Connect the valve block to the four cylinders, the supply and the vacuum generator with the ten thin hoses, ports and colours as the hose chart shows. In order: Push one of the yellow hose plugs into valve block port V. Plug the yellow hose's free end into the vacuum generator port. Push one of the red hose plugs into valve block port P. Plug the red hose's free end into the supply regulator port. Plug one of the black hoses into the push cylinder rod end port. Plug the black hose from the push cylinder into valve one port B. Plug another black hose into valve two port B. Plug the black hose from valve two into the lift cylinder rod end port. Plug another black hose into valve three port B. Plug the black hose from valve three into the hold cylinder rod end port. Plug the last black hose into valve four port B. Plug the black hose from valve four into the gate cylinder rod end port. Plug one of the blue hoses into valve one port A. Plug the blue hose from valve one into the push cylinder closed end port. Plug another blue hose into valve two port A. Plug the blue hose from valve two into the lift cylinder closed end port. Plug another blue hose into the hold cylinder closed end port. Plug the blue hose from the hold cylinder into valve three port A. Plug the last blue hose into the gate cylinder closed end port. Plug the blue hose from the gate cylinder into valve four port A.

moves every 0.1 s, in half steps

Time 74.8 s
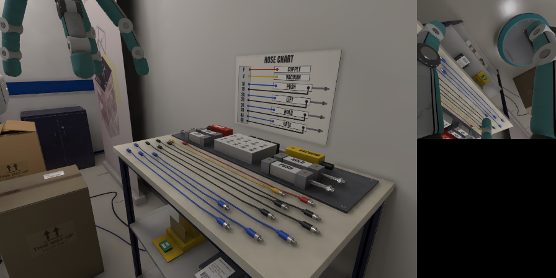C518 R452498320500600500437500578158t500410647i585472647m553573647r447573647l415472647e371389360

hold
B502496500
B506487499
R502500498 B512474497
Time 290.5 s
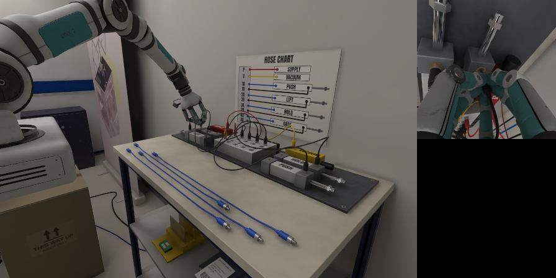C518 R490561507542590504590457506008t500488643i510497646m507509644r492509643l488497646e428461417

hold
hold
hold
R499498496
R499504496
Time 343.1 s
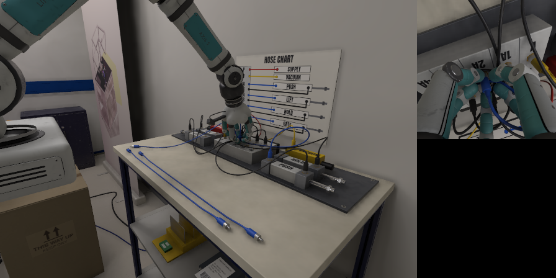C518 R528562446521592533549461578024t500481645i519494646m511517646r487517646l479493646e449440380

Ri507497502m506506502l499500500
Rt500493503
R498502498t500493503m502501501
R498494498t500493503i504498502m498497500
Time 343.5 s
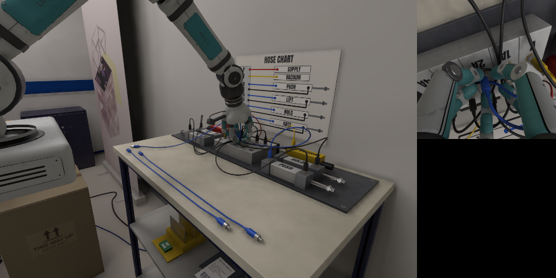C518 R528561446521592533549461578029t500480646i522493646m516521647r488517646l479493646e449440380

R498468498t500492503r499502501
R498436498i503498502m497497499
R496404497498502500500t500501499i499500500m498498499r500501500
R486390500495508503500t500505498i496501499r500499500
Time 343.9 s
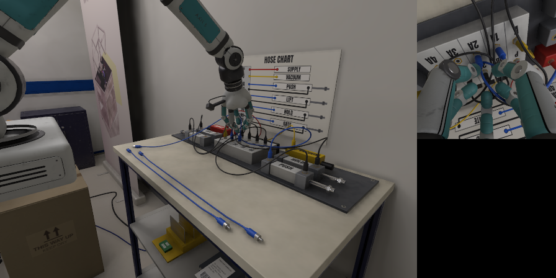C518 R527546446521592532550462577031t500474648i524492648m513517647r487519647l479493646e444435377

R458396508493516507500i496502499
R429420518491522509500
R399462526486526510500
R383498530486530512500
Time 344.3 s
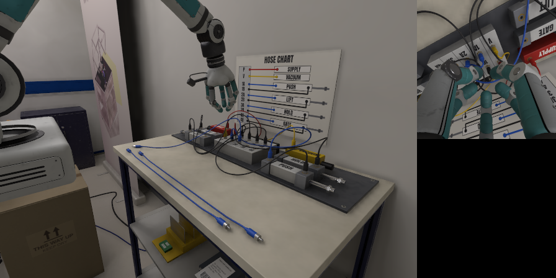C518 R509533450520596521566472570028t500478647i521493647m512517646r487518647l479494646e431427375

R378516531486532514500
R381518529488534516500
R381522529487536518500
R379522529489536521500
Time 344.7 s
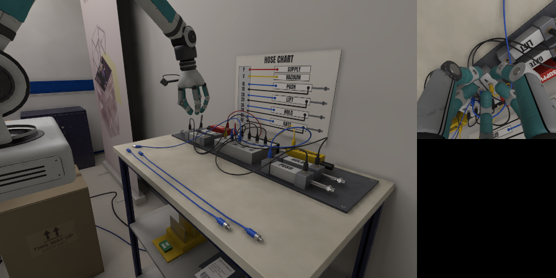C518 R486537456513599508583485554027t500478647i521493647m512517646r487518647l479494646e423426380

R379522529491536521500
R381522529491538521500
R381522529493536521500
R381520529495534521500
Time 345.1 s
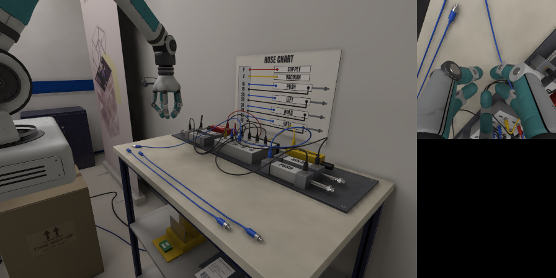C518 R455542464497600499596503527027t500478647i521493647m512517646r487517647l479494646e418427385

R381522527497532522500
R385528526499530520500
R400542522500526516500
R421556517500520514500
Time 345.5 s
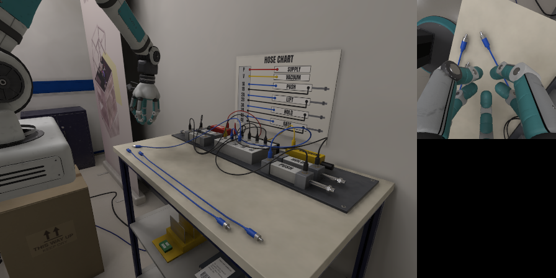C518 R433549469486599498599514507027t500478647i521493647m512517646r487517647l479494646e414429391

R452566511502516512500
R477564505503510508500
R492554501
R498538498502502500500
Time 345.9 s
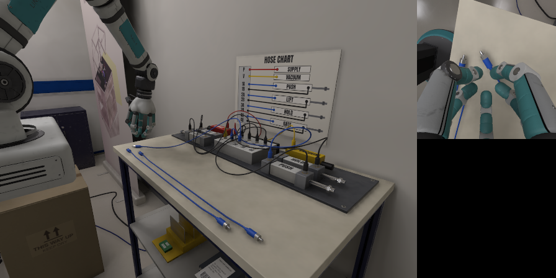C518 R426564471480598500598520500027t500478647i521493647m512517646r487517647l479494646e415434398

R501518496
hold
hold
R490518503500506502500
